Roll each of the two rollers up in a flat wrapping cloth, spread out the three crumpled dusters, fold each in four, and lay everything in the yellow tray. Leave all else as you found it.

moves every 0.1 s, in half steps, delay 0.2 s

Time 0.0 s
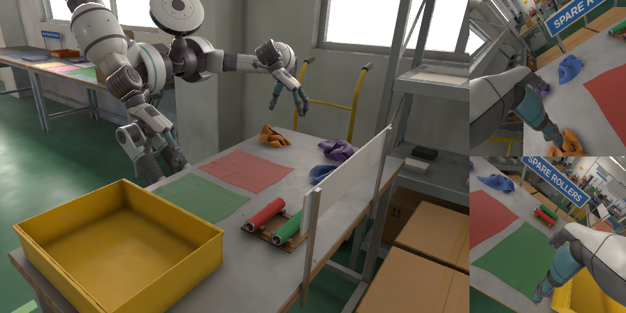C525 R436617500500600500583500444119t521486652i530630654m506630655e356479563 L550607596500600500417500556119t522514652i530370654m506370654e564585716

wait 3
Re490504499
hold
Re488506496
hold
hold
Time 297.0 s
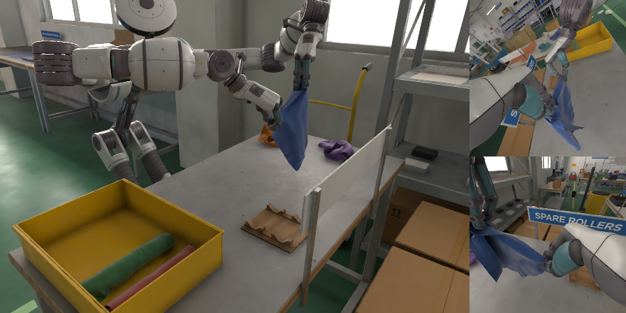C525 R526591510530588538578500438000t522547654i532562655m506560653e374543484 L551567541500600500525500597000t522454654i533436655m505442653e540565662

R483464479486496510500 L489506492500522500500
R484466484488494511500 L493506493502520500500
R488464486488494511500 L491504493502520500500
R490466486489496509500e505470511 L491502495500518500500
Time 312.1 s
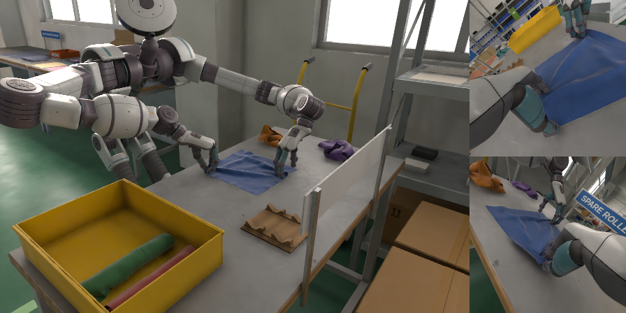C525 R470649541521598497597479486000t521548653i532562655m506560653e344569480 L546650545500600500562500578086t522493654i530392655m506383654e536608669

L502504498500502500500
Lt499501499m500503500
L502504500i500502500m500503500
Rt503529488i496480491 Lt500498500i500504500m500504500
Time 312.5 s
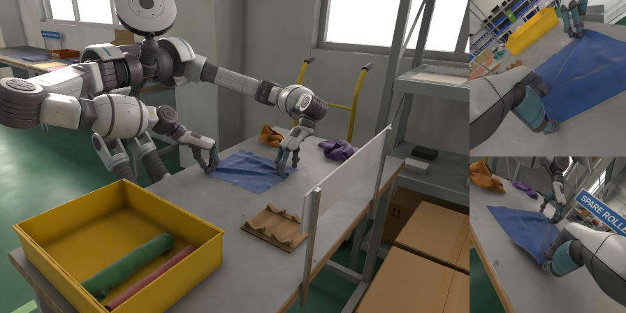C525 R470649541521598497597479486000t521548653i532562655m506560653e344569480 L547650544500600500565500576077t522488654i530395655m506387654e536608667

R498502500t502519492i497490495m500501499 L502502500t500488500i500510499m500506500
R494502501t501499498i498509501m500514501 L502498500t501476498i499517498m500510499
R488502500t500486500i499518500m500521502 L500494500t502471496i499520498m500512499
R486502502t501482501i499519501m500520502 L498488498t502475495i500518497m500513499
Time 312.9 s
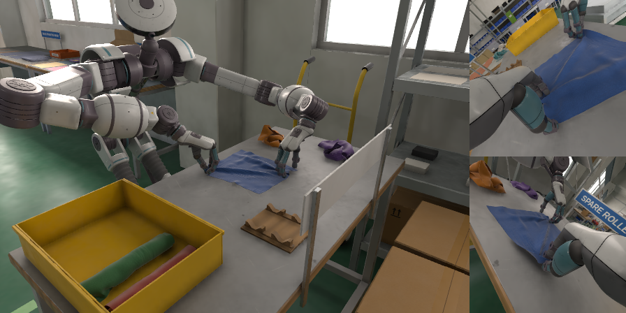C525 R470649541521598497597479486000t521548653i532562655m506560653e344569480 L547650544500600499565501576074t522488653i530397655m506390654e536608667

R483502504t500483501i499514499m500511501 L495486495t501484496i500514498m500513499
R481506503t500486501i500505499 L493488493500502500500t499495499i500507499m500510499e501492494
R480508501t500488501i500501499 L491494491t499504502i500501501m500506500e501492494
R480510501t500489502 L491494491498502502500t499507503i500498502e501494494
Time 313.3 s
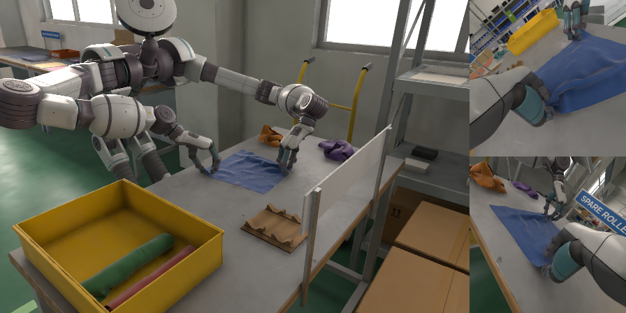C525 R468649541521598497597479486024t521538652i530583655m506583655e341569480 L547648544500600500565500576019t524454649i530423652m506408653e536607667

R482512502t500489502 L489496490498502502500t499507503m500501501
R486512502t499488503 L491498493t499513503i500490502m500500502
R488512502t499487503 L493500493500502502500t499514502i500488501m500497501
Rt499486503 Lt499515501i500486501m500493501
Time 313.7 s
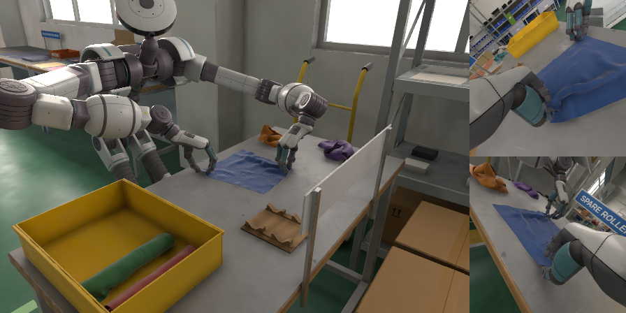C525 R464649542521598497597479486027t522536651i530583654m506584655e337570480 L545647542499600499566501575021t522459651i529423653m506413653e536606666

Rt499485503 Li500491500
R496514499t499484503
Rt499484503
R500500498t499483503
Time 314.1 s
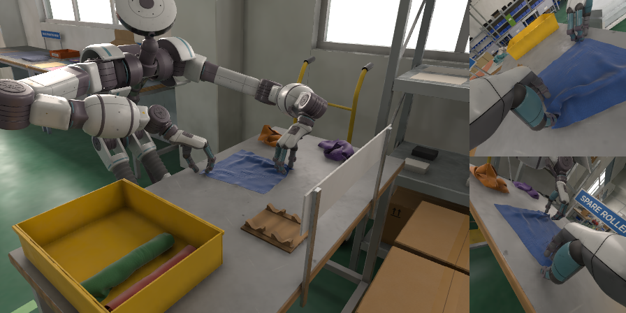C525 R463649542521598497597479486027t522536652i530583654m506584655e336570481 L544647541499600499567502574048t521476653i530408655m506408655e536606665

Rt499483503
hold
hold
R498508500t500493500
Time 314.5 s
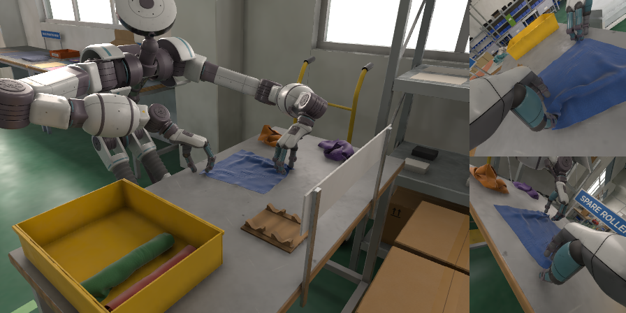C525 R463648542520598497597479486036t521527655i530583654m506584655e336570481 L544647541499600499567502574051t521477653i530406654m506407655e536606665

Rt500494500
R500500498t500492499i500504500m500504500 L500500502498500502500
R505488495t500488499i500508500m500507500 L499498504495498503500
R516474490500502500500t500488499i500509500m500509500 L499494508493498507500
R526462485502506502500t500500499 L496490512491498509500
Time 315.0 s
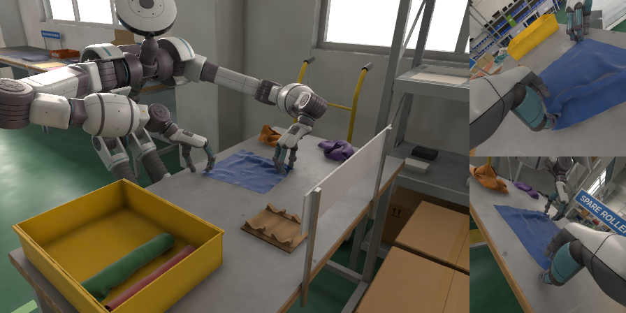C525 R463648542520598497597480486044t521521654i530586654m506586655e336569481 L544647541498600498567503574051t521477653i530406654m506407655e536607665

R541472479501514506500t500506500m500503500e549472493 L496490514488496511500
R556490473503522508500t500508500e576470490 L496492514486496512500
R567502471505526511500 L498490514484496514500
R569506469504526513500 L498492514484496514500
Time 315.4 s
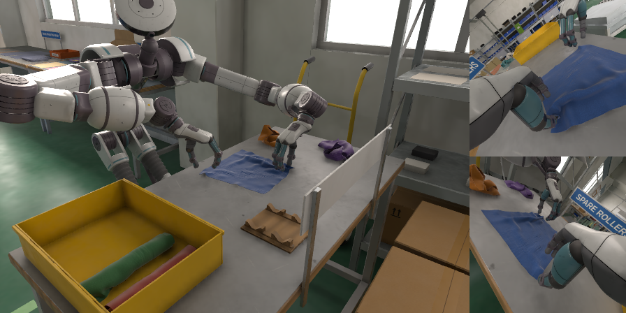C525 R468642539518598497596482481055t521518653i530593654m506593655e340566480 L543645543493599491565511575051t521478653i530406654m506407655e536609670

R567506471504526513500 L496490514486496512500
R565504471504528513500e593482503 L496490514486496512500
R563506470502528512500e588482506 L496500514488498511500
R563508470503526510500e585486510 L499516510491498509500
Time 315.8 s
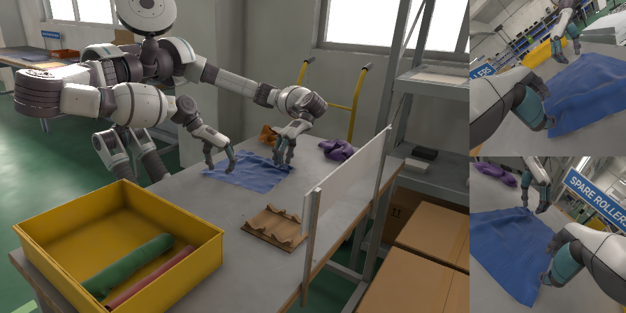C525 R483643532508600499592492461050t521523653i530593654m506593655e359562479 L542642546484596479561526575051t521478653i530406654m506407655e535614677

R549520479501520508500 L499528506495498505500
R526534487501512504500 L500528502
R507538495 L498522500
R500530498 L498516500
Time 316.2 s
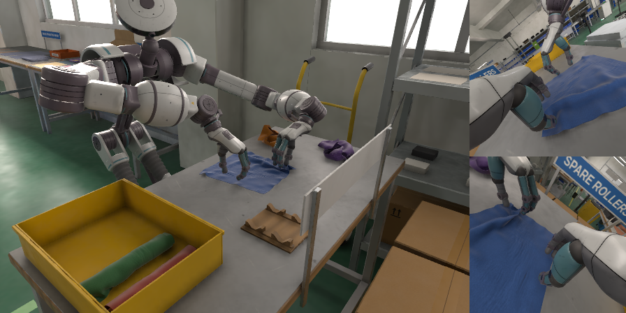C525 R494647527500600500584500446050t521523653i530593654m506593655e376559481 L542645547479594473558534574051t521478653i530406654m506407655e533619681

R500516500 L498508500
Lt501501500
hold
Rt501500500
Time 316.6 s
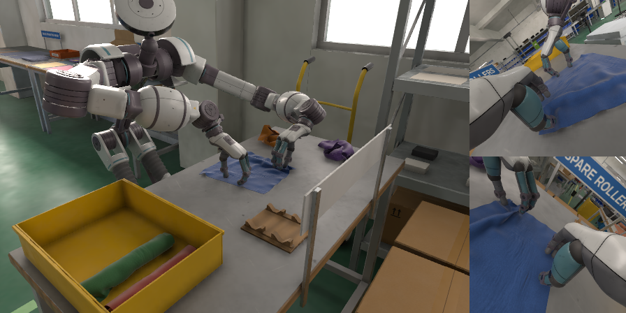C525 R495650527500600500583500445050t521523653i530593654m506593654e378562481 L541647548480594473558533574050t520477653i530406654m506407655e533620682

Lt502503501
L502508500
L507508505t503503501
L511508510
Rm499501501 L516506514t503505501e502494514
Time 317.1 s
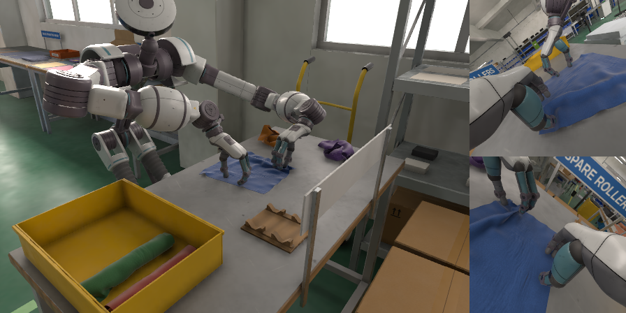C525 R495650527500600500583500445050t521523653i530593654m506593654e378562481 L541647548480594474558533574049t520476653i530406654m506407655e533620682

Rt502500501i500500501 L520506519t501506501
L521506521t500507500
Rm500502501 L519508521t499507500
L521508521
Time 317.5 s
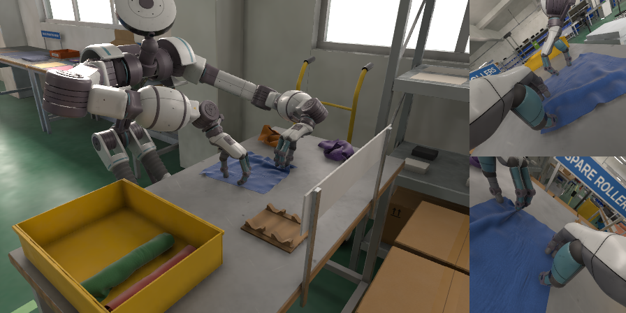C525 R495650527500600500584500445050t521523653i530593655m505593654e378562481 L544647551479594473558534574049t523475653i530406654m506407655e533619684

Rt502500500i500501500 L520508519t499507501
L518508517t499507501
L514508512t498508501
L511508510
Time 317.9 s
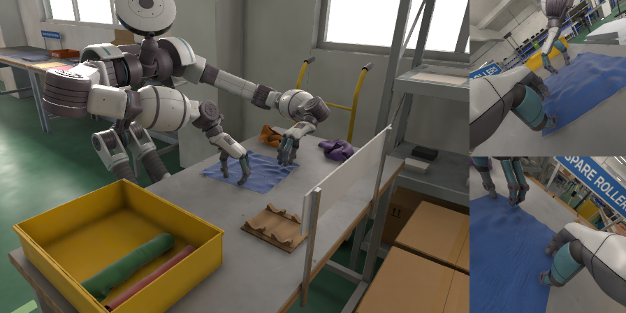C525 R495650527501600500584500445050t521523654i530593655m505593655e378562481 L548647555479594473558534574050t523477653i530406654m506407655e533619687

Ri500501499 L507508505
Rm501502500
hold
Lt498507500
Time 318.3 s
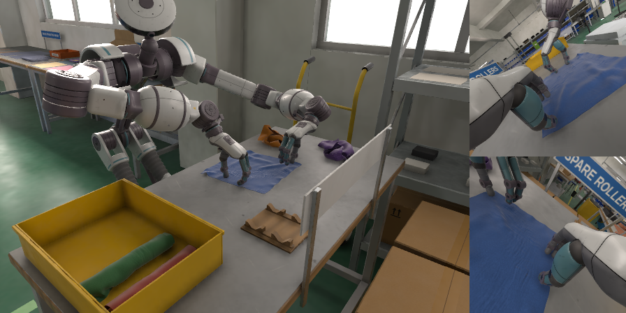C525 R495650527500600500584500445050t521523653i530593654m505593655e378562481 L549647557479594473558534574051t522478653i530406654m506407655e533619688

Ri500500501
L504498501t498508500
R500512500m500501501 L504480501
Rt501499500 L500468502500494502500t499505500
R498510502 L492466503502484500500t501496500e506480531
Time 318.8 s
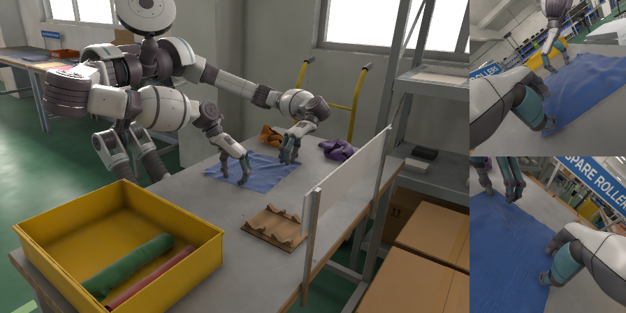C525 R495650527500600500583500445050t522523653i530593655m506594654e378562481 L549647557479594474558533574054t521480653i530406654m506407655e533618688

L487478508506476501500t501494500
R498508502m499500500 L486490512506470501500t501494500
R500506502i500500499 L486502514508468503500
Rt501500499 L484502514508466501500
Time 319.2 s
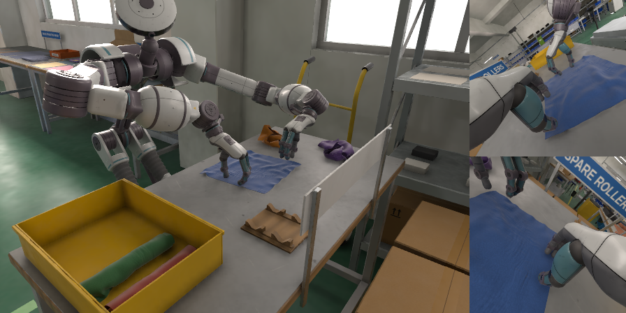C525 R495650527501600500583500445051t522522653i530593655m506594655e378562481 L548641558481595473552532579056t521483653i530406654m506407655e534615693

R500504500 L484500512508466501500
R498502500 L484500512508466501500
R498500502t500499501i500501501 L484500512508466501500e501476540
Rt499503500i500499500m500499500 L484500512508466501500e501474536
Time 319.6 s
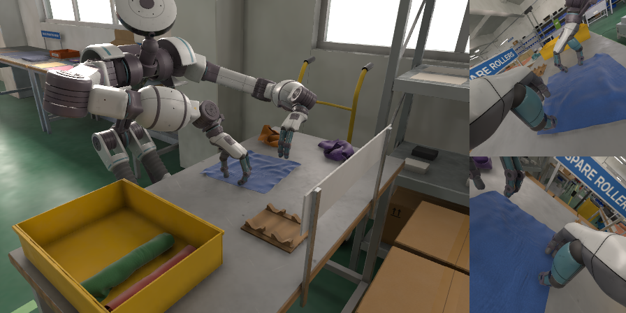C525 R495650527500600500584500445050t522522653i530593654m505593654e378562481 L545641561487596476529527592052t521479653i530406654m506407655e533612704

R500498500t499507500i500496500m501498500 L484500514508466501500e500478532
R500496500m501497499 L484502514508468501500e498484526
Ri500497500 L484500512506468501500e499484522
R500498502t500495500i500503500m500502500 L484500512508466501500e498492516
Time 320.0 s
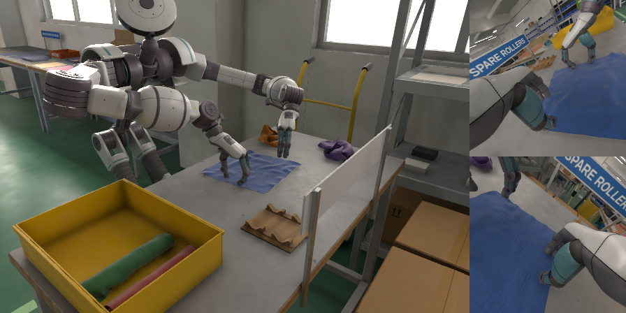C525 R495650527500600500584500445047t522525653i530592654m506593654e378562481 L542641563492597479505522598052t521479653i530406654m506407655e533608711

R500498500 L484500512508466501500e499496510
R500496500 L484500512508466501500
R500496500 L484500512508466501500
L484500512508466501500
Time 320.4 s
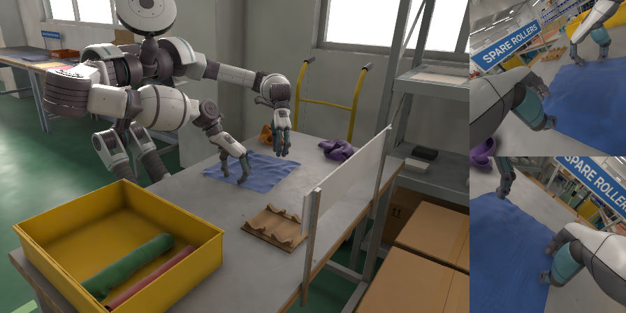C525 R495649527500600500584500445047t522524653i530592654m506593654e378562481 L539641566495598482481517597052t521479653i530406654m506407655e533605714

R500498500 L483500510508468501500
R500496500 L484500510510468499500
L484500510510466499500
R500498500 L484500512510466501500
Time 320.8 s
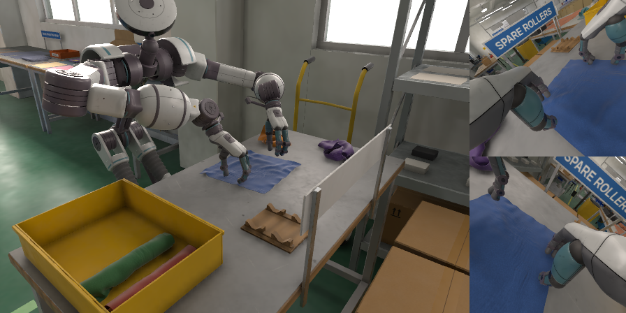C525 R495649527500600500584500445050t521523653i530593654m506593654e378562481 L536641569498599487458511590052t521479653i530406654m506407655e533606714

R500498500 L486500512508466501500
R500496500 L486500512508468499500e506500471
R500496500 L484500512510468499500e507500467
R500496500 L484500510510466501500e506504458
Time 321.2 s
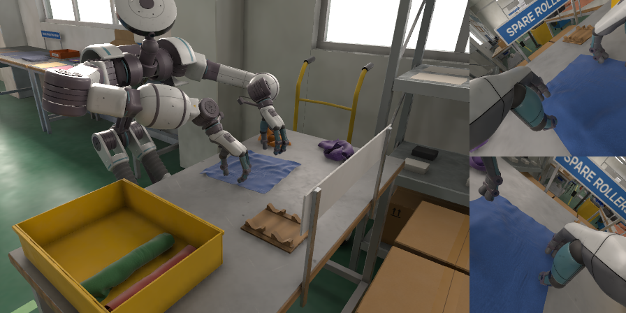C525 R495648527500600500584500445050t521523653i530593654m506593654e377561481 L533641571499600492437506577052t521479653i530406654m506406655e534608709

L487506508510470501500e505506462
R500498500 L489516509508476501500
L493522507506484501500
L495528503
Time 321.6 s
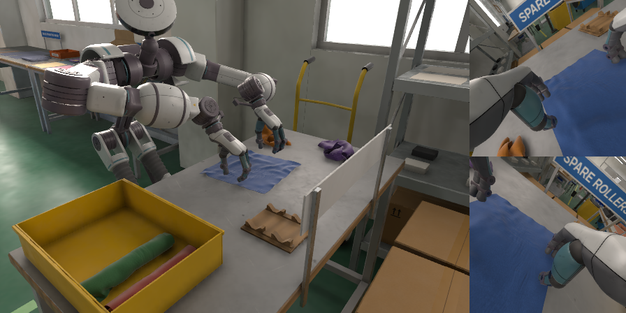C525 R495647527500600500584500445050t521523653i530593654m506593654e377561481 L530641574500600498421501561052t521479653i530406654m506406655e535609702

L498520502
L500510500
L500502500
hold
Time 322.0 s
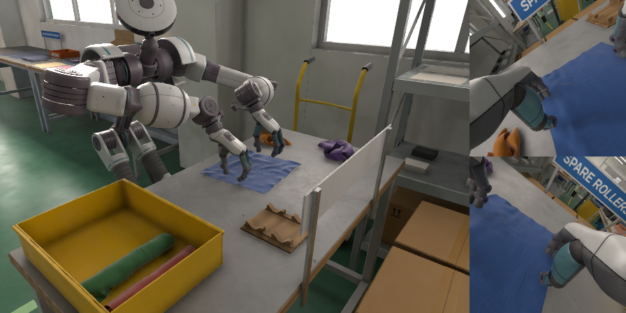C525 R495647528500600500584500445050t521523653i530593654m506593654e377561481 L529646575499600500416500555052t521479653i530406654m506406655e534611700

hold
R502506500 L500506500
R502512500e506500501 L498516500
R502518500500500502500 L498524500
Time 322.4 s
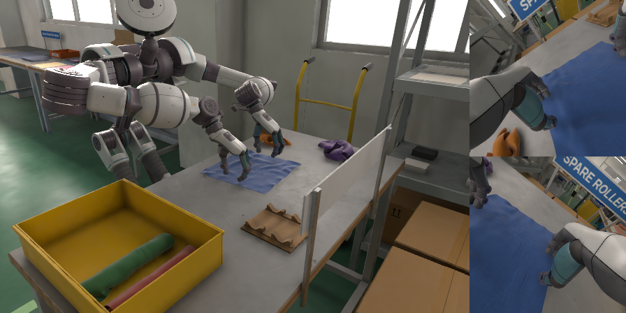C525 R495647528500600500584500445050t521523653i530593654m506593654e377561481 L529646575500600500416500555052t521479653i530406654m506406655e534611700

R502518500 L498524500
R500512500 L498516500
R500506500
Rm500500501 Lm500499500
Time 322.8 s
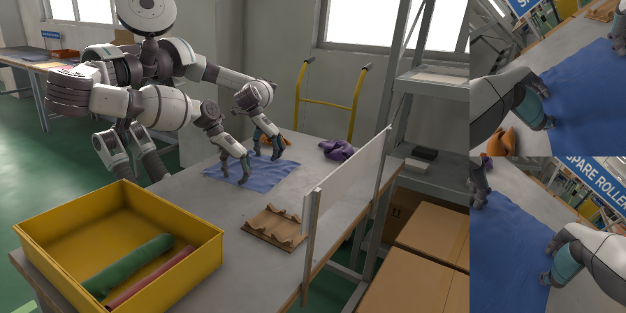C525 R495650528499600500584501445050t521523653i530593654m506593654e379562482 L528650575500600500416500555052t521478653i530406654m506407654e534613701

hold
L500506500m499499500
Lt500499500
Rt500503500i500497500m500497500 Lt500496500i500504500m500504500
Rt500504500i500496500m500496500 Lt500495500
Rm500496500 Lt500495500i500504500m500504500
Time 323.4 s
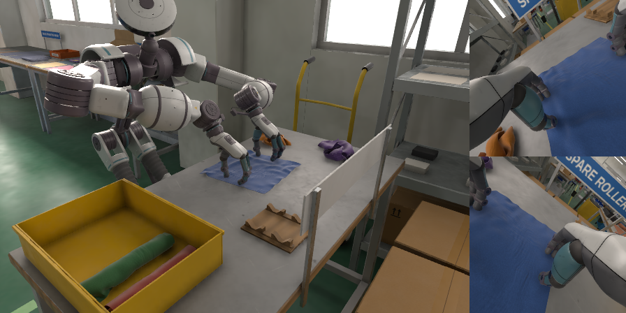C525 R495650528500600500584500445050t521523653i530593654m506593654e379562481 L528650575500600500417500555052t521478653i529406654m506406654e534613701

Rt500503500i500496500m500496500 Lt500495499i500504500m500504500
Rt500503500m500496500 Lt500495499i500504500m500504500
Ri500496500m500496500 Lt500496500i500504500m500504500
R498504500t500503500i500496500m500496500 Li500504500m500504500
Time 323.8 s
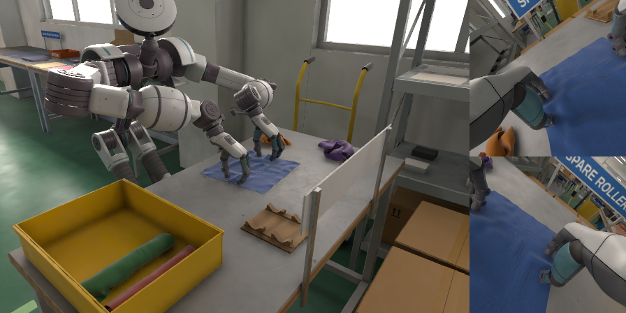C525 R495650528500600500584500445041t522527653i530589654m506587654e379562481 L528650575500600500417500555040t521472653i529411654m506412654e534613701

Ri500496500m500496500 Lt500497500i501504500m500504500
Rt500503500i500496500m500496500 Lt500496500i501504500m500504500
R500504500t500503500i500496500m500496500 Lt500496500i500504500m500504500
Rt500503500i500496500m500496500 Lt500496500i500504500m500504500
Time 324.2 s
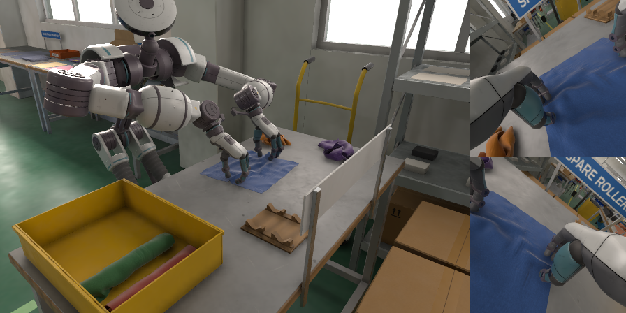C525 R495650528500600500584500445034t522530653i530585654m506582654e379562481 L528650575500600500416500555032t521469653i530416654m506417654e534613701

Rt499503500i500495500m500496500 Lt500496500i500504500m500504500
Rt499503500i500495500m500496500 Lt500496500i500504500m500504500
Rt500504501i500495500m500496501 Lt500496500i500504500m500504500
Ri500495500m500496501 Lt500496500i500504500m500504500
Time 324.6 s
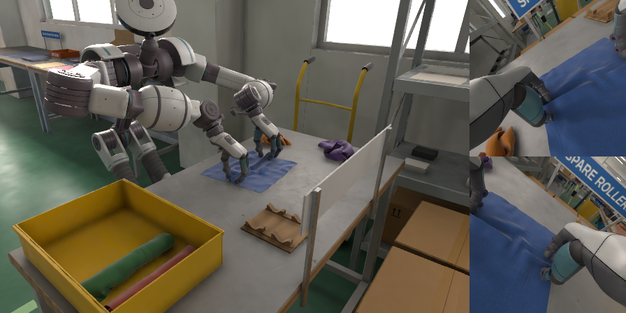C525 R495650527500600500584500445026t521533653i530581655m506577654e379562481 L528650575500600500417500555022t521464653i530421654m506423654e534613701

Rt500505500i500494500m500496500 Lt500496500i500504500m500504500
Rt500506500i500494500m500495500 Lt500496500i500504500m500504500
Rt500507500i500494500m500495500 Lt500496500i500504500m500504500
Rt500506500i500494500m500495500 Lt500496500i500504500m500504500
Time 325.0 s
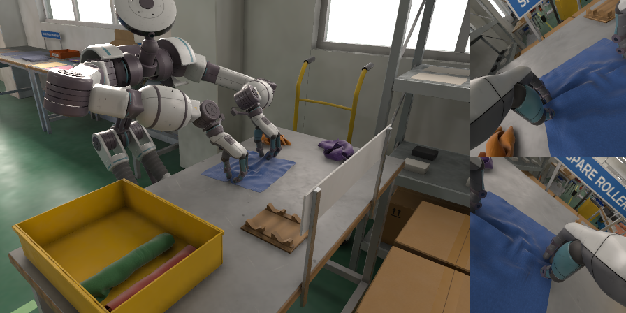C525 R495650528500600500584500445015t521537654i530575655m506572654e379562481 L528650575500600500417500555012t521460653i530426654m506428654e534613701

Rt500506500i500493500m500495500 Lt500496500i500504500m500504500
Rt500506500i500493500m500495500 Lt500496500i500504500m500504500
Rt500506500i500492499m500495500 Lt500495500i500504500m500504500
Rt500507499i500493498m500496499 Lt500495500i500504500m500504500
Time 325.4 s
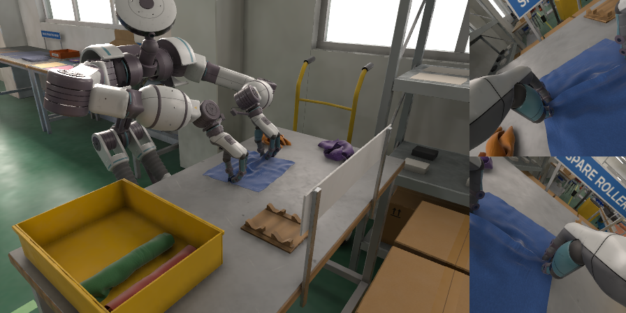C525 R495650527500600500584500445002t521545654i530568656m506565655e379562481 L528650575500600500417500555003t521455653i530431654m506433654e534613701

Rt501511497i500491497 Lt500494500i500505500m500505500
Rt502523492i499484494m500492496 Lt500499500i500506500m500505500
Rt504532487i498478490m501489494 Lt500494498i500504499m500502499
Rt504533486i498477490 Lt502481494i499512496m500506497
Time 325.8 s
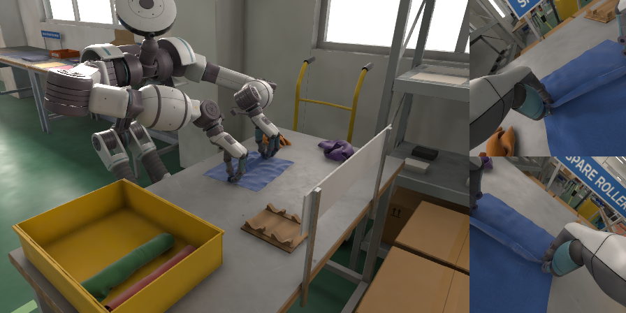C525 R495650528500600500584500445000t521545655i530565656m506564655e379562481 L528650575500600500417500555000t521454654i530434656m506436655e534613701

Rm501489494 Lt503469489i499517492m501509495
Lt504464485i499520490m501511494
Li498521490
Lt505467486
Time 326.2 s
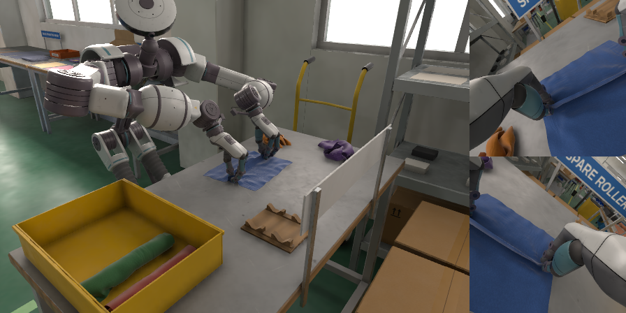C525 R495650528500600500584500445000t520547654i532561655m507563655e379562481 L528650575499600500417500555000t520453654i531436655m506437655e534613701

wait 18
R498494500 L500496500
R498482500 L500484500
R498466500 L500466500e507480495
R496454501498502500500 L498454500500502498500
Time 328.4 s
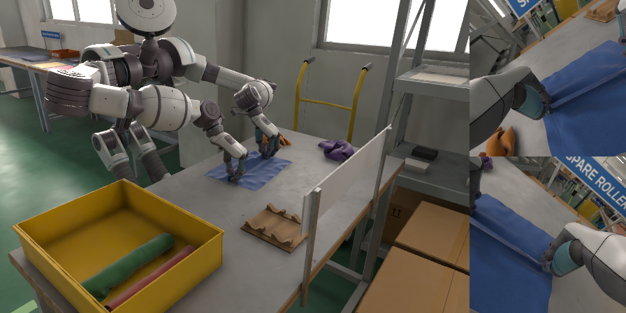C525 R495650528499600500584501445000t520547654i532562655m506563655e379562481 L528650575499600500416499555000t519452654i529435655m505437655e534613701

R494446503e490466503 L496446499
R494444503500502500500e488464502 L494446499500502500500
R494442501500504500500e488470502 L494442497500504500500
R490442501500504500500e484472502 L492442497500504500500
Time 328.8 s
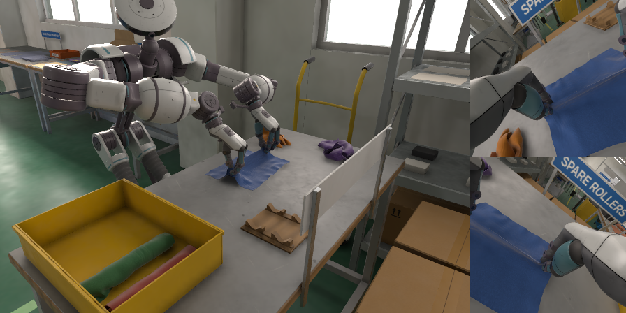C525 R494641528500600499583500444000t520547654i532561655m506563655e377557482 L527641575500600500417500556000t519452654i529435655m505437655e535609699

R485446504500504500500e482474502 L488444498500504500500
R483444504500504500500e481470503 L488444498500504500500
R481444503500506502500e483470504 L488444498502506500500
R483444504e483472504 L488446498502506500500
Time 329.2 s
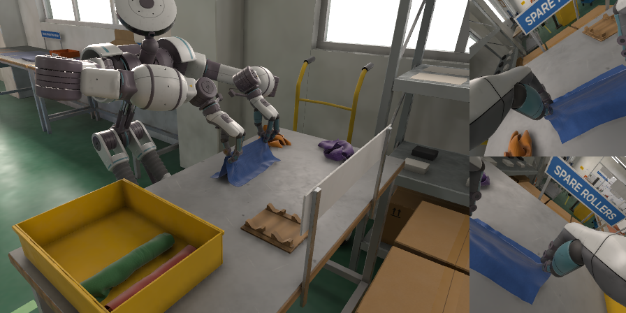C525 R492629528500600500582499442000t520547654i532561655m506563655e373551482 L526629574500600500418500558000t519452654i529435655m505437655e537604697

R486452502500504500500e483474504 L490450499
R488460502500504500500 L490460499500504502500
R490470501 L492468499
R494480501502502502500 L496480499500502500500
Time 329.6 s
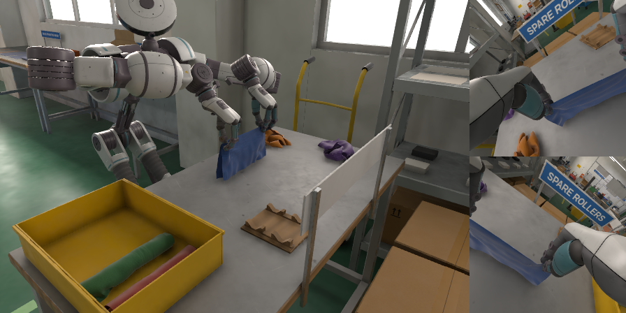C525 R488618529500600499580500440000t520547654i532561655m506563655e370545483 L523618574501600500420500561000t519452654i529435655m505437655e539599694

R498492502
R500498500 L500498500
hold
hold
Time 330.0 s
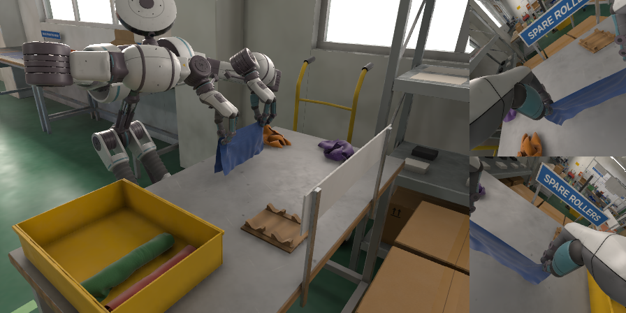C525 R487613529500600500579500438000t520547654i532561655m506563655e368543483 L522613574500600500421500562000t519452654i529435655m505437655e539597693

hold
hold
hold
hold
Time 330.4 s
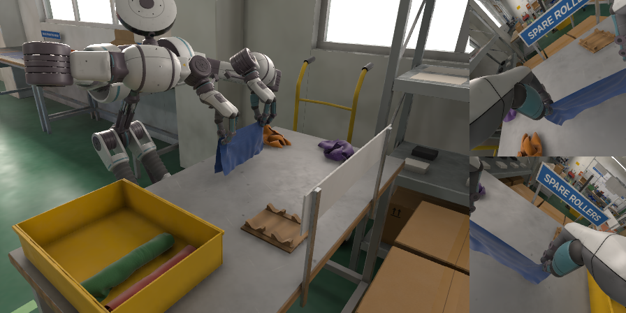C525 R487613529499600500579500438000t520547654i532562655m506563655e368543483 L522613574500600500421500562000t519452654i529435655m505437655e539597693

hold
hold
hold
hold
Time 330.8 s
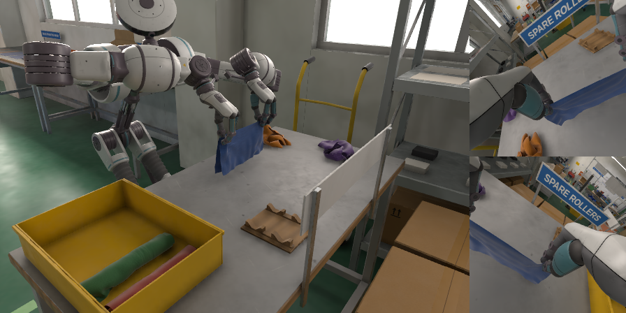C525 R487613529499600500579501438000t520547654i532562655m506563655e368543483 L522613574500600500421500562000t519452654i529435655m505437655e539597693

hold
hold
hold
hold
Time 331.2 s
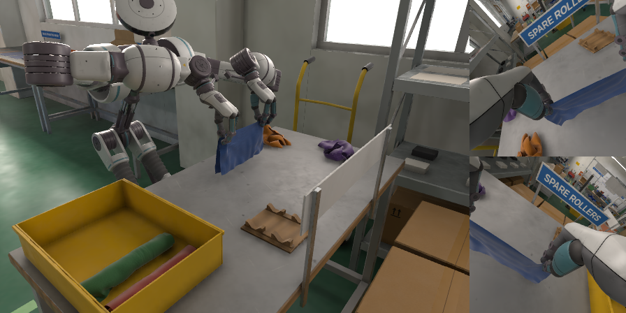C525 R487613529499600500579501438000t520547654i532562655m506563655e368543483 L522613574500600500421500562000t519452654i529435655m505437655e539597693

hold
hold
hold
hold
